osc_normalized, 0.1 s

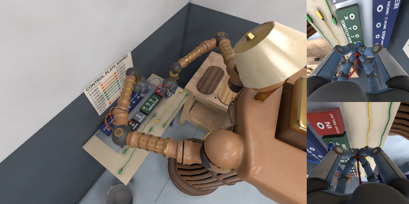R 526 -192 134, 7 30 -95, -58 78 21, 9, tips 0 -15 177, 14 0 178, 0 14 177, -14 -1 177. L 674 -88 215, -11 -27 -96, 87 44 -23, 9, tips 0 14 177, 15 0 179, 1 -15 178, -13 0 178. Base. Camera 230 510 1221, 28 -46 -84, -86 -50 -1

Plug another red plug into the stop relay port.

[0.027, -0.076, -0.003, -0.014, 0.005, -0.111, 1.00, 0.000, 0.000, 0.000, 0.000, 0.000, 0.000, 0.000, 0.000, 0.000, 0.000, 0.000, 0.000, 0.087, -0.079, -0.049, 0.037, -0.003, -0.024, 1.00, 0.000, 0.000, 0.000, 0.000, 0.000, 0.000, 0.000, 0.000, 0.000, 0.000, 0.000, 0.000, 0.000, 0.000, 0.000]
